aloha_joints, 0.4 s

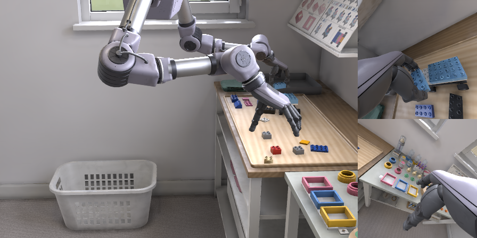R joints -24 51 126 27 -58 32, 397 -406 254, 0 0 -100, 100 0 0, 96, tips 15 -12 123, 26 105 124, 5 106 125, -16 106 122, -40 102 103. L joints 1 29 81 9 -52 35, 474 528 123, 0 0 -100, -85 -52 0, 57, tips 15 -9 125, 24 -82 125, 5 -82 125, -12 -42 56, -28 -40 51. Torso joints 736. Base. Camera 307 -1675 732, -13 93 -34, 99 13 -1
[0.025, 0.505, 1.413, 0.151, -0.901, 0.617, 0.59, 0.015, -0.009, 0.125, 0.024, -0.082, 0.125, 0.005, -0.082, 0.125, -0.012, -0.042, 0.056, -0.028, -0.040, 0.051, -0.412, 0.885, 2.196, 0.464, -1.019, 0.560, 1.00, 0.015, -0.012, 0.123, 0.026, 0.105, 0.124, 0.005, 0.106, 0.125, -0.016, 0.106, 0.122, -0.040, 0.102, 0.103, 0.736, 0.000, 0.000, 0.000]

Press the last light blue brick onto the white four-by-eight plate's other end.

[0.117, 0.547, 1.294, 0.448, -0.814, 0.161, 0.44, 0.020, -0.054, 0.112, 0.022, -0.059, 0.121, 0.005, -0.059, 0.119, -0.012, -0.042, 0.057, -0.027, -0.039, 0.051, -0.411, 0.885, 2.196, 0.464, -1.019, 0.560, 1.00, 0.015, -0.012, 0.123, 0.026, 0.105, 0.124, 0.005, 0.106, 0.125, -0.016, 0.106, 0.122, -0.040, 0.102, 0.103, 0.736, 0.000, 0.000, 0.000]
